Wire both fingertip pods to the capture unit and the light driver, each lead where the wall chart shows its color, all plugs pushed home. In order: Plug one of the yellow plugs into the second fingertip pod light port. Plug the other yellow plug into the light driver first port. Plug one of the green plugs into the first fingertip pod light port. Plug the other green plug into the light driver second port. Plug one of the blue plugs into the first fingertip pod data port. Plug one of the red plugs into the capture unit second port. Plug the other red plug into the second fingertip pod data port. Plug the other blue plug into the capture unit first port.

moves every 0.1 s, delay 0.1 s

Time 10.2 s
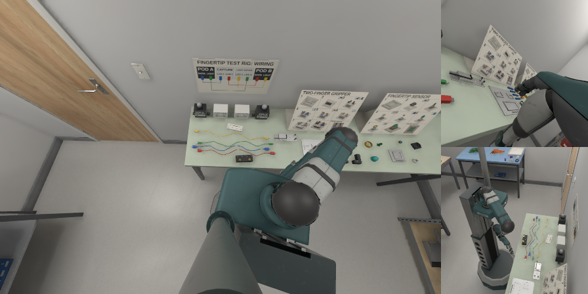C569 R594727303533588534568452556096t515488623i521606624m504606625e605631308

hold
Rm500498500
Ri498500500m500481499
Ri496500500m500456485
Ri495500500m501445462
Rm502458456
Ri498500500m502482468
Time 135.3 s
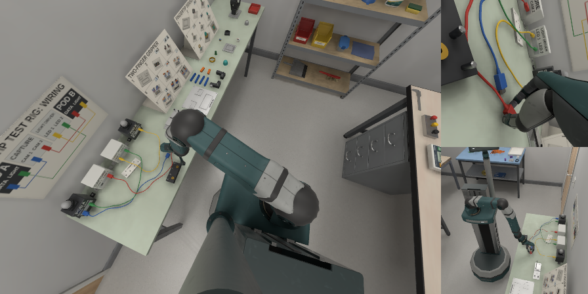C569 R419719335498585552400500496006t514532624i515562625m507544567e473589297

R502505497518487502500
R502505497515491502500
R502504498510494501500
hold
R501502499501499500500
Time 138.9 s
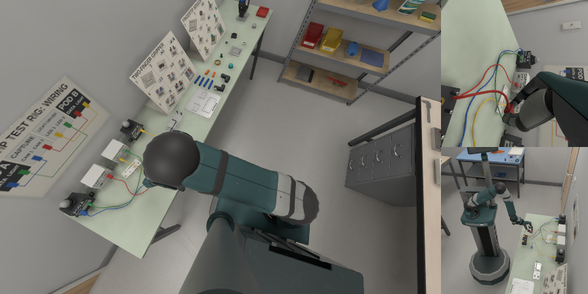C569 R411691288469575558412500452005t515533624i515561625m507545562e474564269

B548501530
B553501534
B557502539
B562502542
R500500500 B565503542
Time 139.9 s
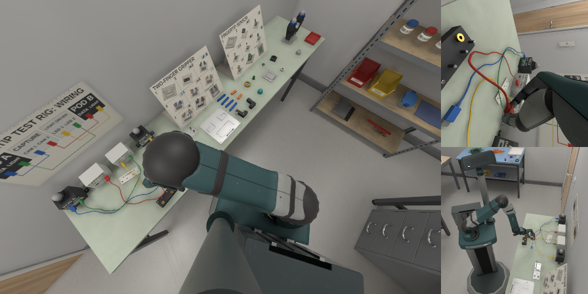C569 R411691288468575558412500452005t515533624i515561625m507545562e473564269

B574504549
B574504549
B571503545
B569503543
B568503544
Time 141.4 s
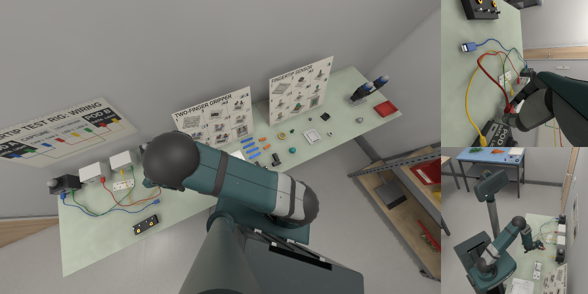C569 R411691287468575558412500452005t515533624i515561625m507545562e473564268

B509501505
hold
hold
hold
hold
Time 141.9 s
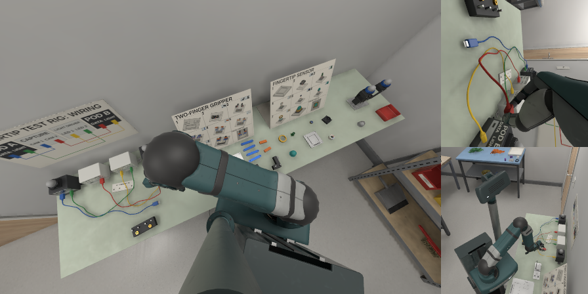C569 R411691288469575558412500452005t515533624i515561625m507545562e474564269

hold
hold
hold
hold
hold
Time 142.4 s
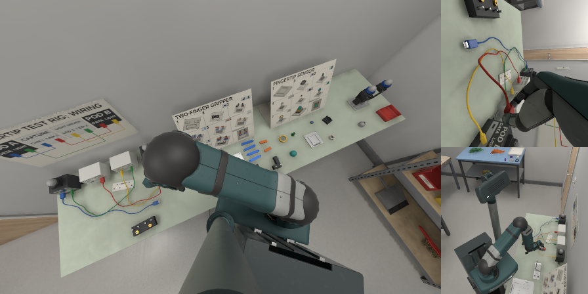C569 R411691288469575558412500452005t515533624i515561625m507545562e474564268

R496505502 B500500500
R492512505
R487519509501501500500
R483524513501501501500
R480527517501502501500t501514496i503486495
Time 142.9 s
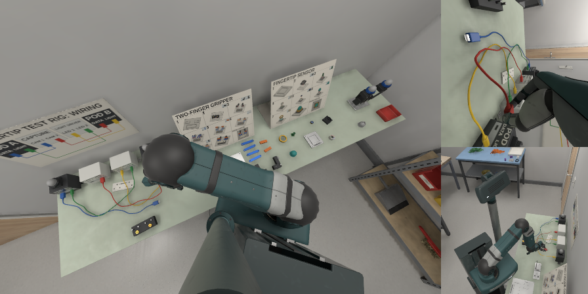C569 R405699292469574559412500453005t515533624i515561625m507545562e469572271

R479528520501502501500t501516495i503484494
R481524521501502501500t501519494i503481493
R485519520501503500500t502522492i503479492
R490512516500502500500t503524491i504477491
R494507511500502501500t503526490i504475489
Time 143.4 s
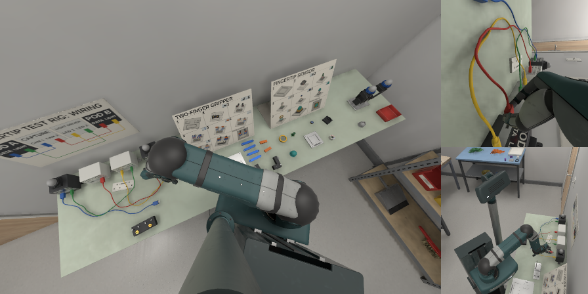C569 R397710302471573561410500457005t514533624i519561626m507545562e465586276

R498503506t503523491i500478490
R500501502500500500500t506514496i494485494
Rt510510498i498488496
Rt508512497i502488496
Rt504513496
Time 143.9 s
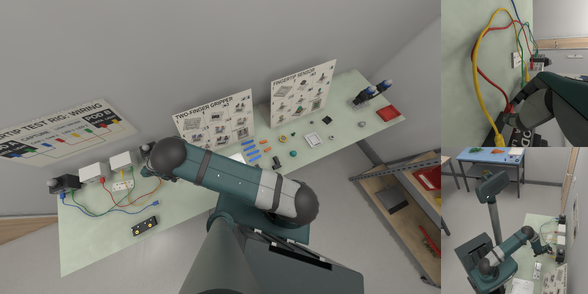C569 R396711304472573562409500458006t517532625i516561625m507545562e465587277

Rt500513496
hold
hold
R500500501502499499500
R499501501503497498500
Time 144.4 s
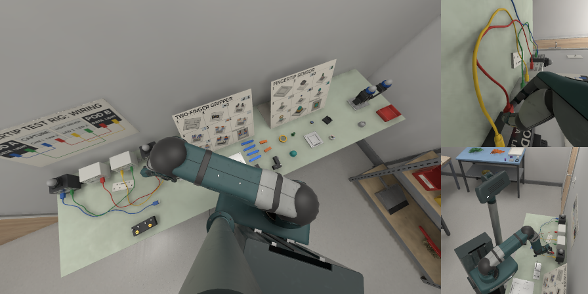C569 R396711304471573562410501457005t517532625i515561625m507545562e465587277

R498501502504497498500
R497500503505497499500
R498500504504497499500
R499501505503499500500
R499501505
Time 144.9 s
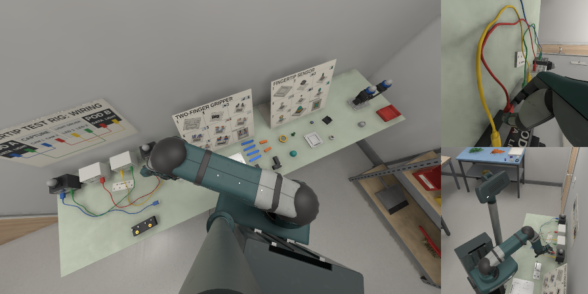C569 R395712306470569566412506453005t517532625i515561625m507545562e465589277

R499500504501500501500
R499499505502500501500t499514496i502487496
R500499506t500516495i503484495
Rt499519493i503482493
Rt500521492i504479491
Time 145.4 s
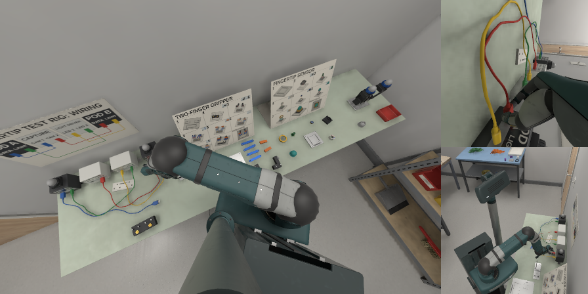C569 R395712308469568567412506453005t517533624i516561625m507545562e465589278

Rt500523491i504476490
Rt500525490i504474489
R499500502t501527489i504473488
R499500503501500501500t501531486i505469485
R499500505t501532485i505468484
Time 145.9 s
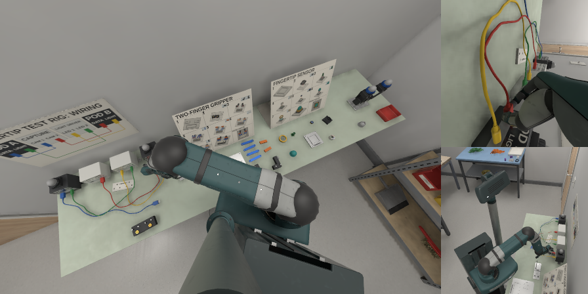C569 R395712308469567567412506453004t517534624i515561625m507545562e465589279

R499500507501500501500
R499499508502500501500t501531486i506468484
R497499508
R496499508
R496499509
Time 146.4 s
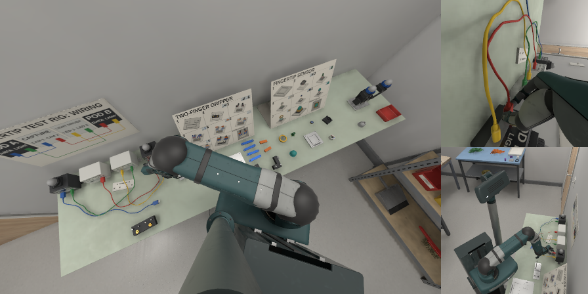C569 R394711309468566568412506453004t518534624i516561625m507545562e465590279

R495500509
R497502508
R498501507501501501500
R499501507501500501500
R499500507t501531485
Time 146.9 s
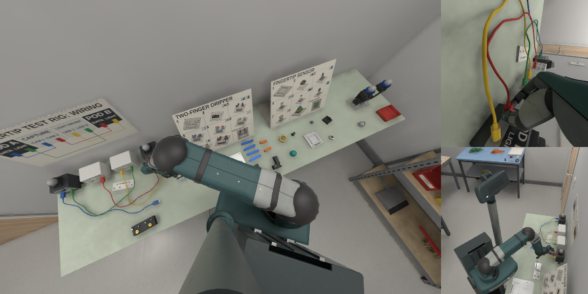C569 R394712310468565569412506453003t518535624i516562625m507545562e465590280

hold
hold
R498499502499501500500
R498499497497501499500
R498499496
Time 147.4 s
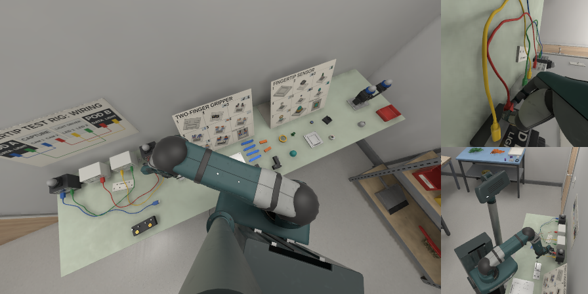C569 R394712308469567568412506453003t518535624i516562625m507545562e465590278

R499499496499500500500
R499499497499500500500
hold
R500499500501500501500
R500499503502499501500
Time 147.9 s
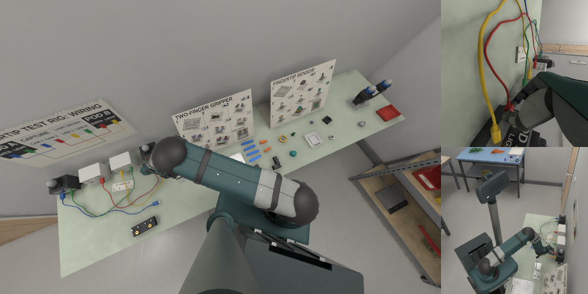C569 R394712308469567567412506453004t518534624i516561625m507545562e465590278

hold
R499499502
R499499502
R499499502500500501500
hold
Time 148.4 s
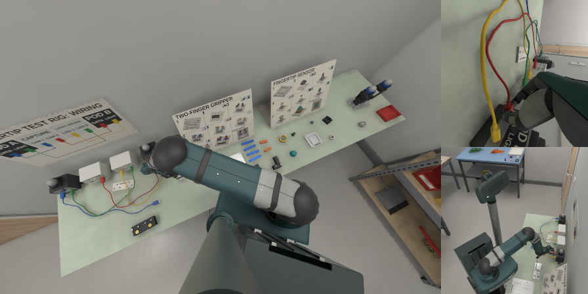C569 R394712309468566568412506453004t518535624i516562625m507545562e465590279

hold
R499499500499500500500t501524490i504475490
R500497498t500508498i501491498
R502491495498500500500t500499500i500501500
R505483490497501501500t500497500i499503500
R514473485493504505500t500496499i500505499
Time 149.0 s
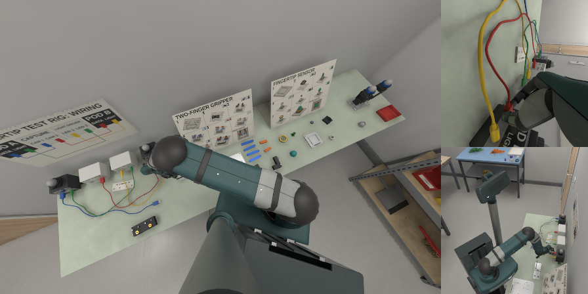C569 R395709307469567567412505454006t518533624i516563626m507545562e466586277

R522469482489508509500t498488500i499510500m500499505
R527472482484511512500m500499506
R530476484480513514500t498492501m500501507
R531481487479514515500m500500506
R531485489478514515500t499499500m500500505
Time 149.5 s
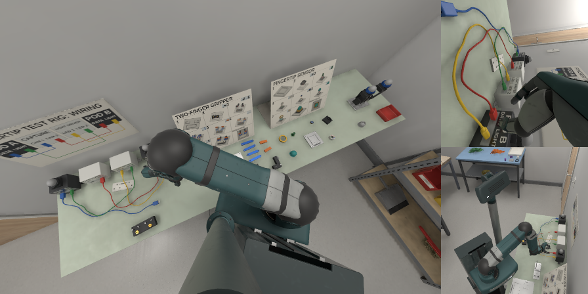C569 R407695298465577553407477472022t516521624i515573626m507544569e471572275

R530488490478514515500m500499504
R530490491478513515500
R527493493481511514500
R522496495483509512500
R516498497487507509500
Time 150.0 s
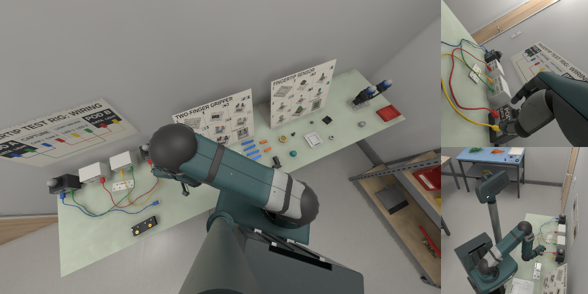C569 R421690292454583532414449507022t516521624i515573626m507543574e471572277

R512499498491505506500
R507500499496502503500
hold
R500500500
hold
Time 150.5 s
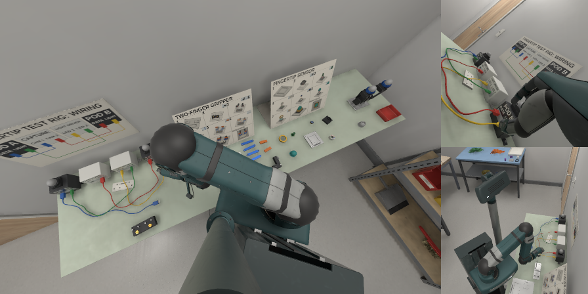C569 R425689291449582525419444518022t516521624i515573626m507543574e471573278

hold
B495500505
B485500513
B474499524
B465499535
R500500498 B456498543
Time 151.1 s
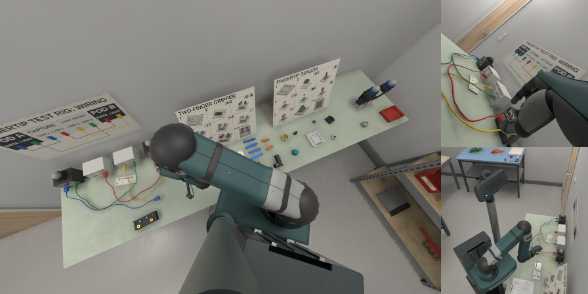C569 R425689290449582525419444518022t516521624i515573626m507543574e470573274

R500500499 B448498549
B441497554
B436496559
B433496562
B431496562
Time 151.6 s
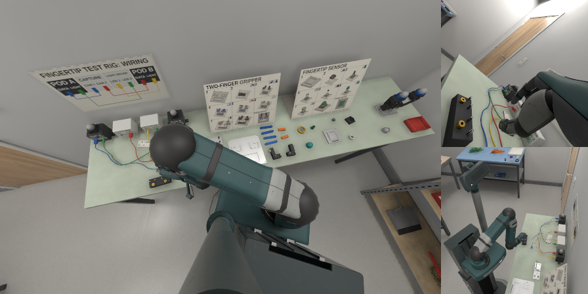C569 R425689290449582525419444518022t516521624i515573626m507543574e469573273

B430496563
B433496561
B437496558
B442497553
B448497546
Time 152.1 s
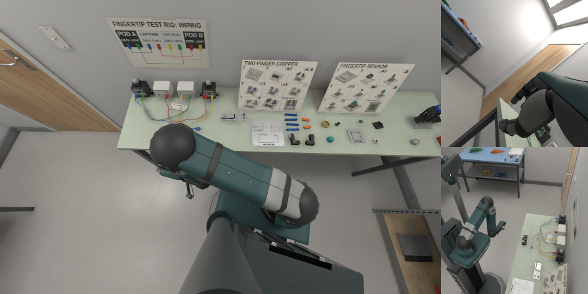C569 R425689291449582525419444518022t516521624i515573626m507543574e470573274

B455498540
B465499531
B475499522
R501500502 B486499514
R501500502 B497499506
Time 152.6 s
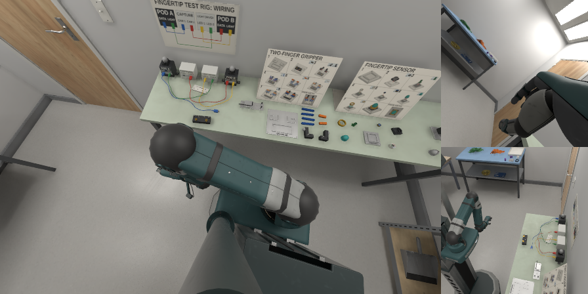C569 R425689291449582525419444518022t516521624i515573626m507543574e471573277

B509499507
B523500515
B536500527
R500500500 B546501534
B555502541
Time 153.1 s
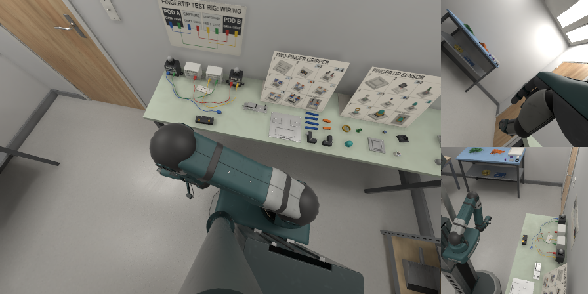C569 R425689291449582526419444518022t516521624i515573626m507543574e471573280

B561502544
B564503544
B565503545
B562503543
B555502538
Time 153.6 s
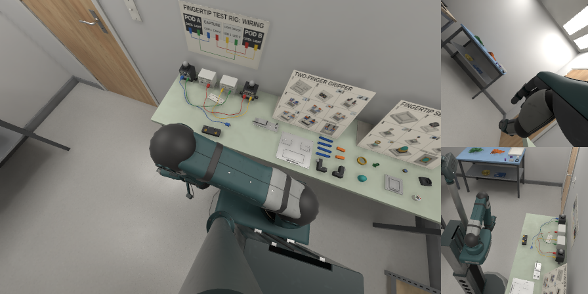C569 R425689290449582525419444518022t516521624i515573626m507543574e471573279

B547502531
B537501524
B524501516
R500500500 B511501507
hold
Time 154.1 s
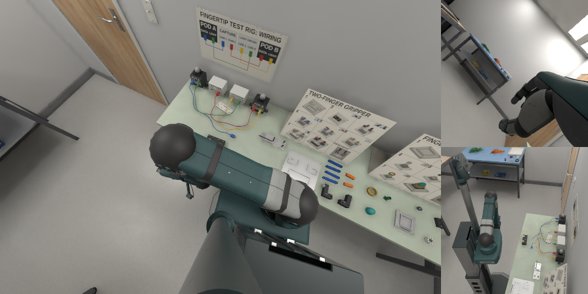C569 R425689290449582525419444518022t516521624i515573626m507543574e471573277

hold
hold
hold
hold
hold
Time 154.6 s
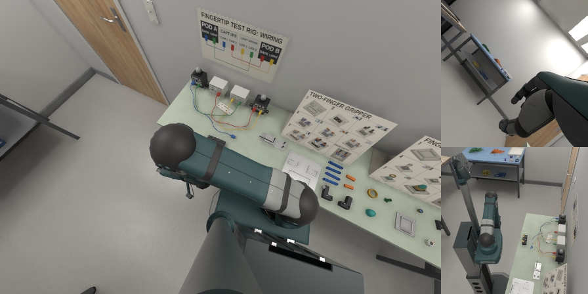C569 R425689291449582525419444518022t516521624i515573626m507543574e471573278

R502501505499502504500 B500500500
R505502512498505508500
R508504522497508512500
R513506530496510516500
R521508539494514519500
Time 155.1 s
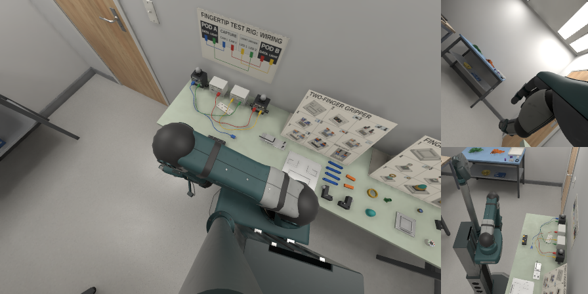C569 R427690297441576527429435527022t516521624i515573626m507543574e470583285

R529509547492516521500
R537509550491517519500
R542509550491517516500
R546508547490517513500
R550508544489517511500
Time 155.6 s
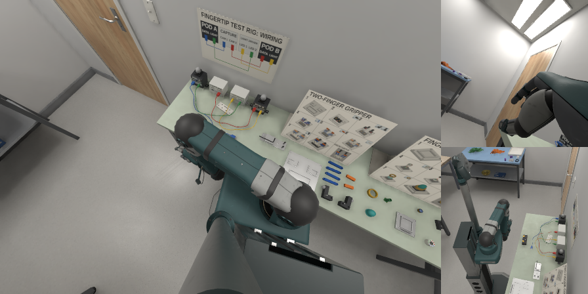C569 R444694321428559536464424554022t516521624i515573626m507543574e478601306

R553507539488517509500
R556507534487517507500
R559507529486517506500
R562508524485518505500
R563508517483518504500
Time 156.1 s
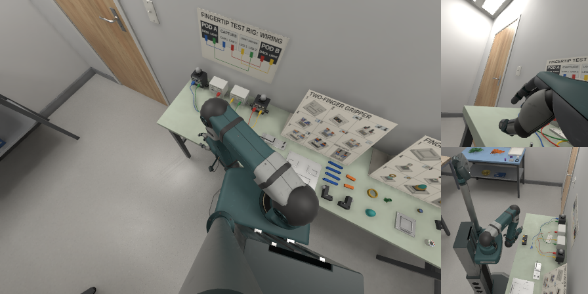C569 R472698339431558544495436577022t516521624i515573626m507543574e496604323

R564508510481519504500
R564508503480520504500
R562508498479520504500
R557509496478520504500
R551510497478519504500
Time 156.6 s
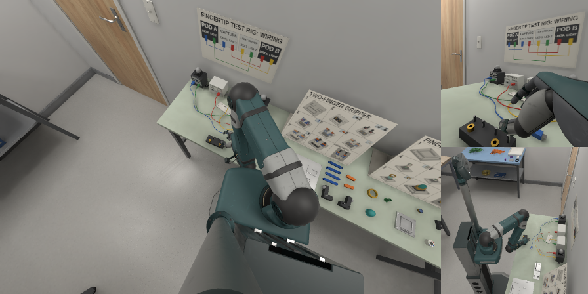C569 R505703342441568543528468590022t516521624i515573626m507543574e519599333

R540510502480516503500
R530511509482513503500
R520511510486510502500
R512510509491506501500
R506506505495503500500
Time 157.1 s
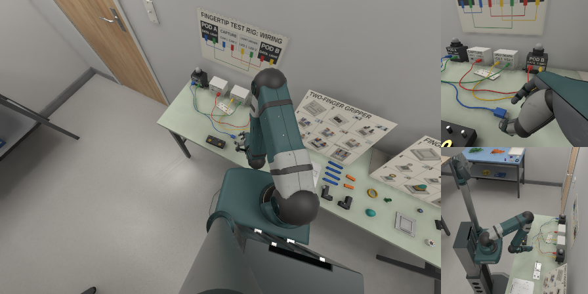C569 R521709344446577534552498586022t516521624i515573626m507543574e531590335

R503502502
hold
hold
R497503504500499500500t500503500i500496500
R493506508t500506499i501492499
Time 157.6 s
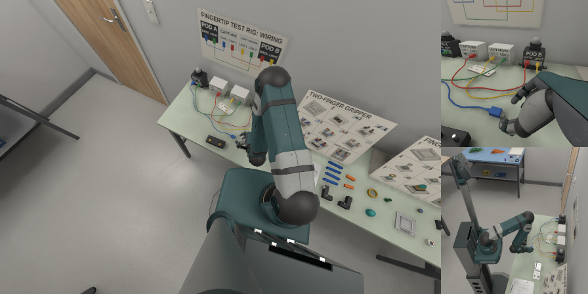C569 R522710345447578533553500585022t516521624i515573626m507543574e532589335

R490510511501498501500t500503500i500497500
R488513513501498501500t500507499i501492498m500500499
R487514513501497501500t499499500i499502500m499500500
R489513511
R493511507500498500500i499504501m500500501
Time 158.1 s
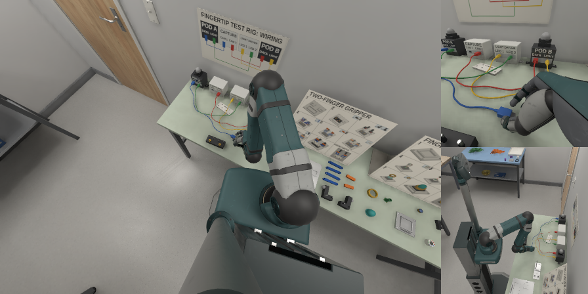C569 R516716352444576532549500587014t515526624i516567625m506543574e528595335

R496508503t500499501
R498504501
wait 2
Rt499499500
Rt499505500i500494500
hold
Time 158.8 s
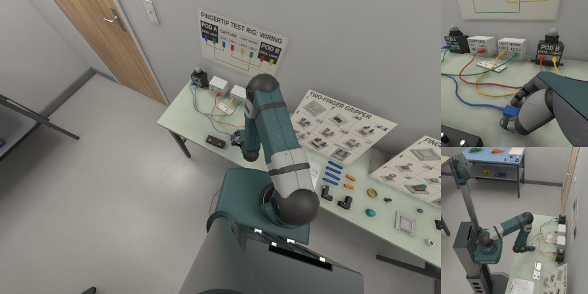C569 R514719353444577531548500588016t516525624i515569626m506543574e527596335

Ri500494500
Rt499505500i500494500
R500501500t499505500i501494500
Rt499505500i501493500
Rt499502499i500496499
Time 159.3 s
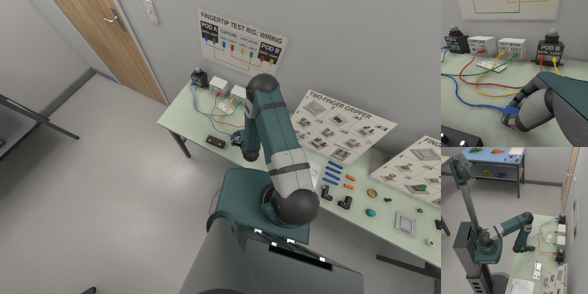C569 R514719353444576531548500588007t516531625i516562626m506543574e527596335

Rt500506498i501493498m500500498
Rm500500497
R500501500498497496500t500508498i501492498m500500497
R499500501496494492500m500500497
R499500502494491488500
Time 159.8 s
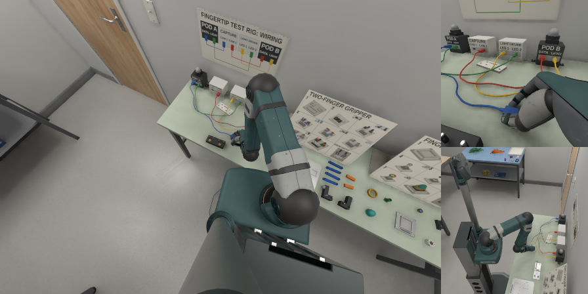C569 R514719353446579528546499589006t517531625i516561626m507544571e527594335

R498500502493488485500m500500497
R498501502493484483500
R498501502494482482500m500500497
R497501501495481482500
R497502501496480483500
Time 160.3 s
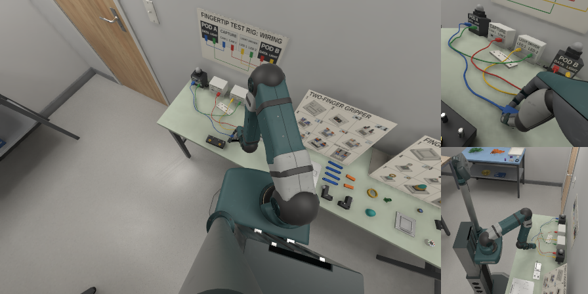C569 R514719354466594508521499598006t517531625i516560626m507544568e526583332

R497502500498479483500
R496502500500478484500
R496502500501478484500t497508498i501494498
R497502499502478485500
R497503498503478485500
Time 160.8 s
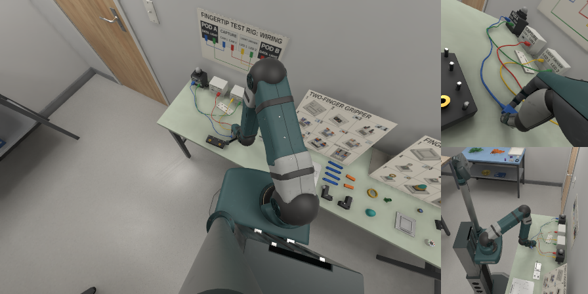C569 R513719354495600500482499598006t517531625i515560626m507544567e524578329

R497503498504478485500
R497503497505478485500
R497504497507478486500
R498504496508478486500
R498504496509479486500
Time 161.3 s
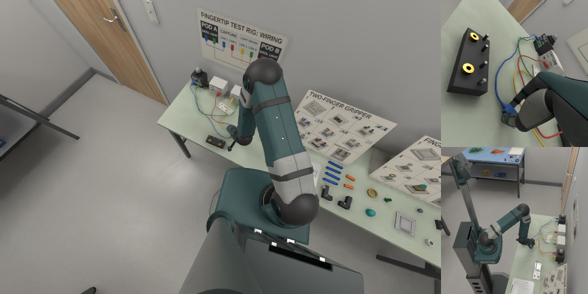C569 R513719354518597513445499584006t516532624i515561626m507544567e520579329

R499504496511480487500
R499505496512480487500
R499505495514481487500
R499505495515482488500
R499505496515485489500
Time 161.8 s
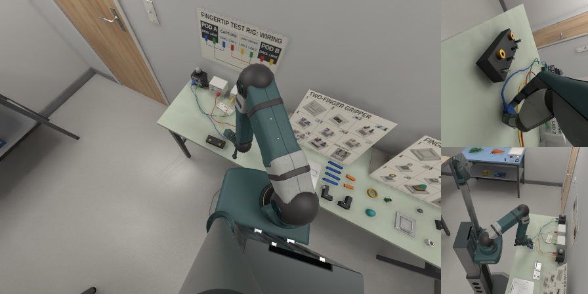C569 R513719353531585543419499559006t515532624i515561626m507544567e517586330

R500505496514487490500
R500504497512491493500
R500504497509494495500
Rt501507499i501491498
hold
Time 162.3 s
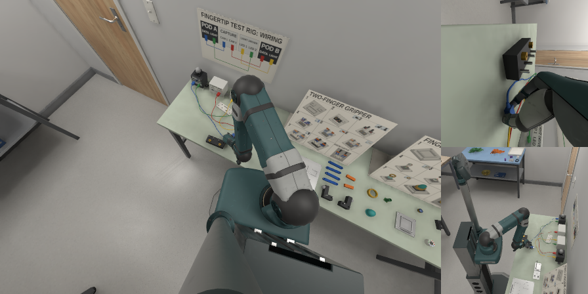C569 R512719353531569566410499544006t515532624i515562626m507544567e514596331

hold
hold
hold
hold
Rt503513496i503486495
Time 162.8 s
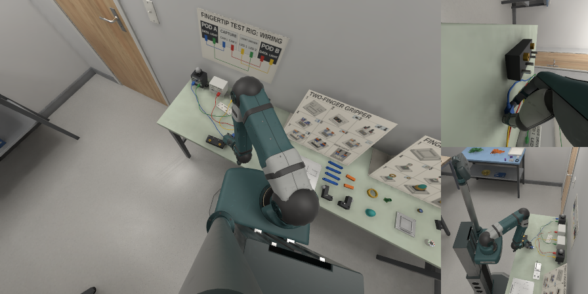C569 R512719353531568566410499543005t515532625i515561626m507544567e514596331

R500501500t504521492i504477491
R499494502500499499500t504527489i505472488m500501498
R496484505
R492473512t503523491i505475489m500500497
R488466519499499501500t501515495i502482494m500501497
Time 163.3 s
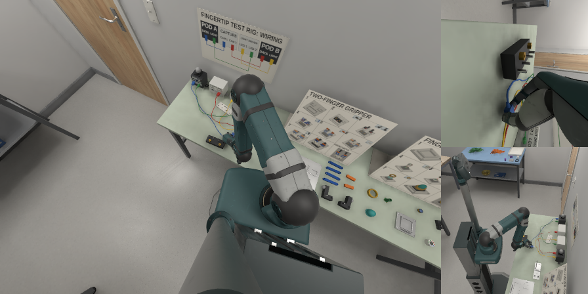C569 R511715354531568566409500542004t516533624i516561626m507545565e515588329

R483463529498499501500t501512496i502485495
R478465537498499501500
R474470543498499501500i502486495
R471476547497499501500
R470484550497500501500t502517495i503484494
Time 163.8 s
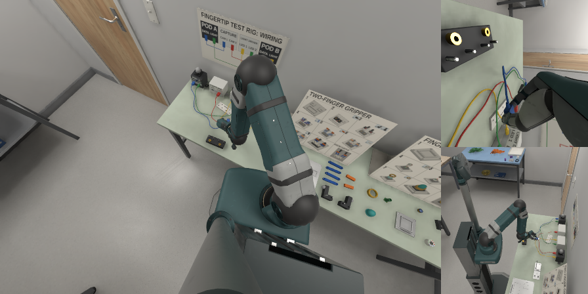C569 R500698373529570565409500541006t516532625i515560626m507546562e515569322

R469490552497500501500t502520493i503481493
R470496552496501501500t503522492i504479492
R470501553496501501500t503525491i504477491
R471507553497501501500t504527490i505474489
R473512552498501502500t504528489i503473488
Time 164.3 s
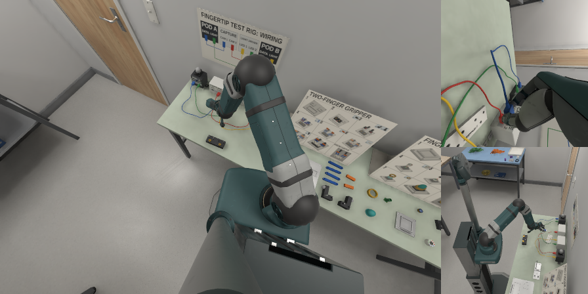C569 R485695401529575559409502542005t515532624i518560626m507545562e513576324

R476518551498502502500
R480523549498502501500t505528489
R486526541498502501500
R492527532
R497523521500501500500
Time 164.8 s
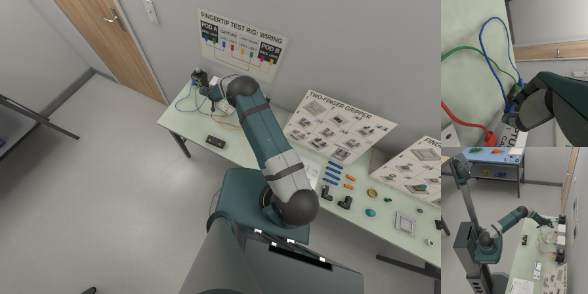C569 R475706426530579554411503545005t516532625i516560626m507545562e511601330

R501518512
R501510505501501501500t504525490i505476490
Rt504523492i504479492
Rt503520493i503481493
Rt502514496i502487496
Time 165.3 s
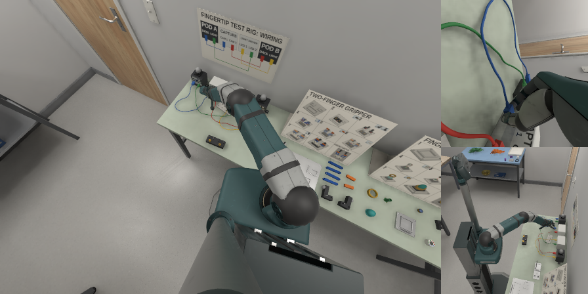C569 R475712431530579554411502546006t517532625i516560626m507545562e511608331

hold
hold
R502501501502498497500
R503502503504496496500
R503501504503497497500
